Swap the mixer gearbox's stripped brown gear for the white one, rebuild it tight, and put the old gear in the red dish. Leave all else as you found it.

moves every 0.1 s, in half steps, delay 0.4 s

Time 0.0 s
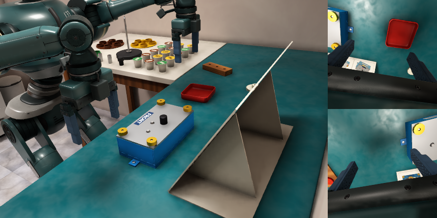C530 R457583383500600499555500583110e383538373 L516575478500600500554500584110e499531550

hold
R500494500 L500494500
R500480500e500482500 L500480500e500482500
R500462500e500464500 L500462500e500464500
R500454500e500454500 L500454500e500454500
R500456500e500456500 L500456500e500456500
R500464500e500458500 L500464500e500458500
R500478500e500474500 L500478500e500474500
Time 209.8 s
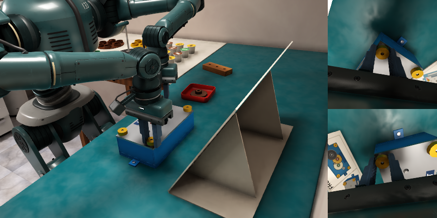C530 R486603394500600500421500561026e424534355 L492604449500600500597500476025e525534514

R500500500500476500508 L500500500500476500508
R500500500500452500500 L500500500500452500500
R502500499500422500500 L502500499500422500500
R500500500500400500500 L502500499500400500500
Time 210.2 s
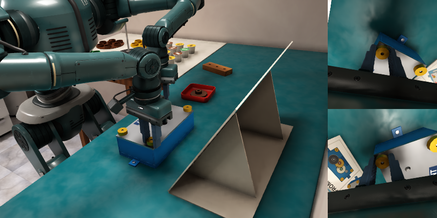C530 R486603394500600500424500565026e424535355 L492604449500600500596500470025e525532514

R500500500502390499500 L500500500500390500500
R500500500502388499500 L498500501500388500500e500500500
R500500500501388498500 L500500500500388500500
R500500500499388498500e498494499 L500500500500388500500
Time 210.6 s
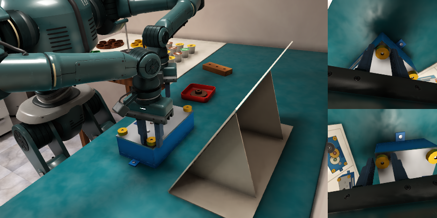C530 R486603394500600500407500536034e424535355 L492604449500600500600500504033e525533514

R500500500500388500500 L500500500500388500500
R500500500500386500500 L500500500500388500500
R500500500502388499500 L500500500500388500500e501500502
R500500500502388499500 L500500500500386500500
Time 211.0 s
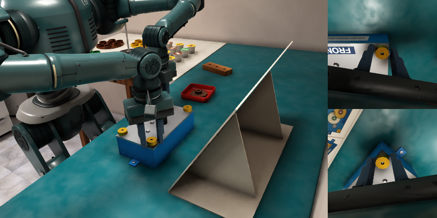C530 R486603394500600500410500456034e424536355 L492604449500600500565500576033e525534514

R500500500501388498500 L500500500500388500500
R500500500501388498500e498496499 L500502500500388500500
R500500500502388499500 L500500500500388500500
R500500500500386500500 L500500500500388500500
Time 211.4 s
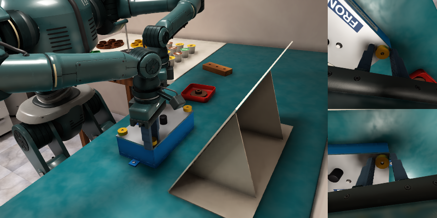C530 R486603394500600500472500404034e424536355 L492604449500600500488500599033e525535515

R500500500500386500500 L500500500499388498500e501500502
R500500500501388498500 L500500500499386498500
R500500500501388498500 L500500500500386500500
R500500500500388500500e500496500 L500500500500388500500
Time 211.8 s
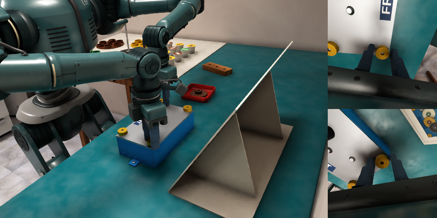C530 R486603394500600500552500414034e424535355 L492604449500600500418500558033e525536515

R501498502500388500500 L500500500500388500500
R500498500502388499500 L500500500500388500500
R500500500502388499500 L500500500500388500500e499502498
R500500500502388499500 L500500500500388500500
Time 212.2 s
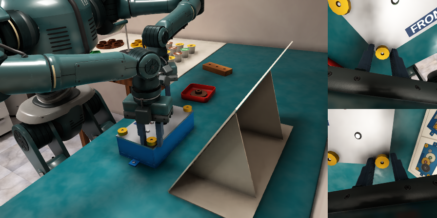C530 R486603394500600500598500481034e424536354 L492604449500600500402500478033e525537515

R500500500499388498500e500496500 L500500500500388500500
R500500500499388498500 L500500500500388500500
R500500500500388500500 L500500500500388500500
R500502500500390500500 L500500500500390500500
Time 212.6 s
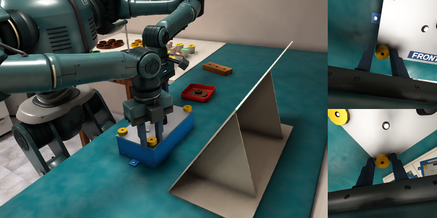C530 R486603394500600500580500560034e424536355 L492604449500600500450500413033e525538515

R500500500502410499500 L500500500500410500500e500502500
R500498500502440499466 L500500500500440500466
R500498500500488500500e500494500 L500500500500488500500
R500500500498534501500 L500500500500534500500
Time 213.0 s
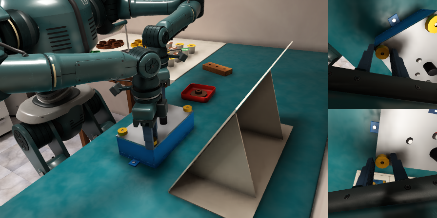C530 R486603394500600500510500600034e424536355 L492604449500600500531500405033e525540515

R500500500498574501500 L500500500500574500500
R500500500498600501500 L500500500500600500500
R500500500498610501500 L500500500500610500500
R500500500499612502500e500498500 L500500500500610500500
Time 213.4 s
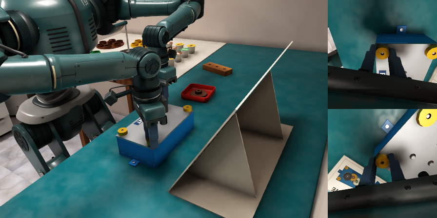C530 R486603394500600500467500595026e424536355 L492604449500600500568500426026e525540515

R500500500499610502500 L500500500500610500500
R500500500499610502500 L500500500500610500500
R500500500498612501500e502496501 L500500500500610500500e502488499
R500500500499612502500 L500500500500610500500
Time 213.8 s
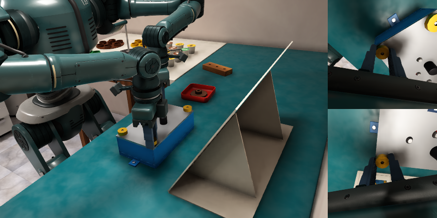C530 R486603394500600500532500595025e424536354 L492604449500600500508500400025e525540515

R500500500499610502500 L500500500500612500500
R500500500499610502500 L500500500500612500500
R500500500499612502500 L500502500500610500500
R500502500499612502500e502496501 L500502500500610500500e497490497
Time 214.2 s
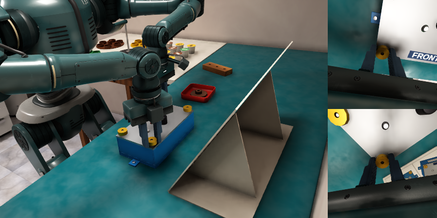C530 R486603394500600500595500531025e424536354 L492604449500600500426500433025e525537515

R500502500499612502500 L500502500500610500500
R500502500501610502500 L500502500500610500500
R500502500501610502500 L500502500500610500500
R500502500501612502500 L500502500500612500500
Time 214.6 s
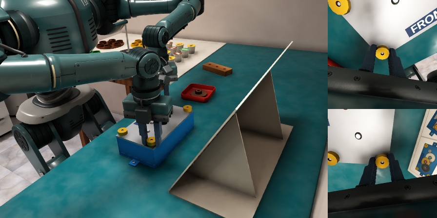C530 R486603394501600500592500461025e424536354 L492604449500600500400500498025e525537515

R500502500501612502500e502496501 L500502500500612500500e499490498
R500502500501610502500 L500502500500610500500
R500502500501610502500 L500502500500610500500
R500502500501612502500 L500502500500610500500
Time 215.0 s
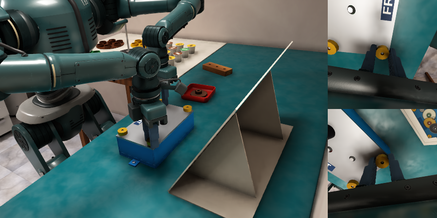C530 R486603394501600500535500406025e424536354 L492604449500600500430500571025e525536515

R500502500501612502500 L500502500500610500500
R500502500501608502500 L500502500500608500500
R500502500501596502500 L500502500500598500500
R500502500501582502500e505492503 L500502500500582500500e499490498
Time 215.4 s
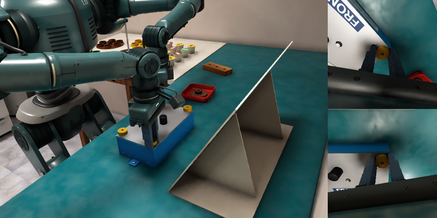C530 R486603394501600500455500411025e424535354 L492604449500600500504500600025e525534514

R500502500499564502500 L500502500500562500500
R500502500499546502500 L500502500500544500500
R500502500501526502500 L500502500500526500500
hold
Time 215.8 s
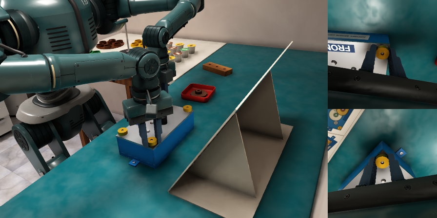C530 R486603394501600500405501468025e424536354 L492604449500600500573500568025e525534514

hold
R499502498500504500515 L500502500500502500515
hold
hold
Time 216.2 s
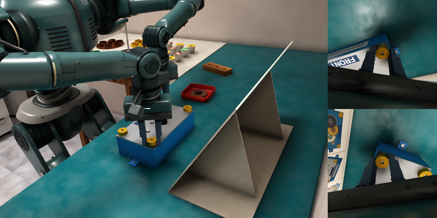C530 R486603394500600500400500501025e424535355 L492604449500600500591500540025e525533514

R502498499
hold
hold
R500498500500492500500 L500496500500498500500
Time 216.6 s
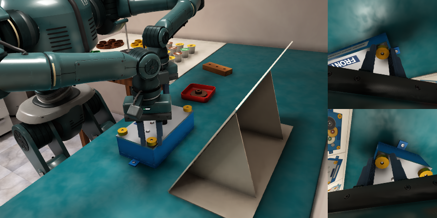C530 R486604394500600500400500503036e424535355 L492604449500600500592500540025e525533514

R500490500500454500500 L500480500500490500500
R500476500500412500500 L500462500500480500500
R500460500502392499500 L503438503500474500500
R498448501502388499540 L503420510502472499540
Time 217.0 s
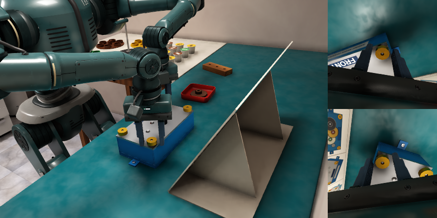C530 R486603394500600500400500503040e424535355 L492604449500600500592500539040e525533514

R494440500499388498540 L507416523500474500540
R487436499499388498540 L512424540500474500540
R479436498502388499540 L518444562500474500540
R468444497502388499540e472474489 L522466577500474500540e484488588
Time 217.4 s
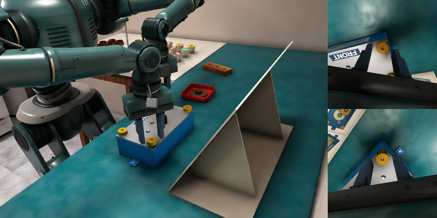C530 R486599394500600500412500452040e424533354 L492597449500600500586500550040e525529516

R453458495500388500538 L523486579502474499540e481496593
R440470494500388500500 L520496571502474499500
R433484492502388499500 L515500554500474500500
R431494493502388499500 L510500537500476500500
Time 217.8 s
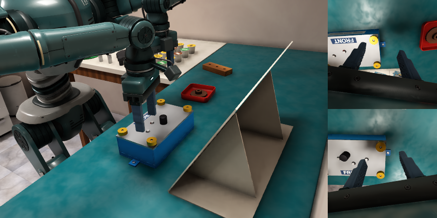C530 R484585394500600500477500403072e421528353 L495581457500600500575500566070e523523527

R429500493500388500500 L506500519502484499500
R431500493500388500500e441508484
R433500492501388502500e442502487
R438500493501390502500
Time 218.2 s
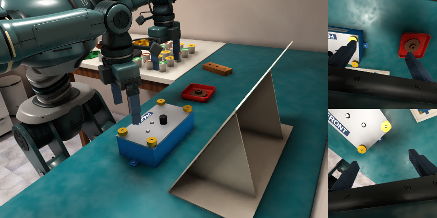C530 R472578393500600500556500417108e410526349 L499579472500600500560500580106e519523545

R445500495502390499500
R455500496502388499500
R468500497500388500500
R479500498500396500500e481502499
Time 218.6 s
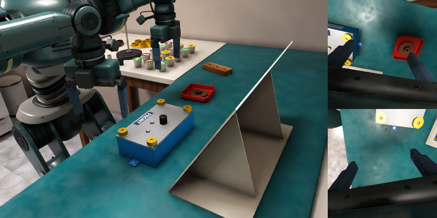C530 R457578391500600500599500486110e398528346 L500579475500600500554499584110e518524547

R489500499501434502500
R496500499501476502500
hold
R500500500500500500500
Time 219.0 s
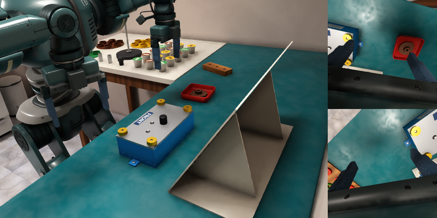C530 R447578390500600500577500563110e388531344 L500579475500600500555499584110e518524547

hold
hold
hold
hold
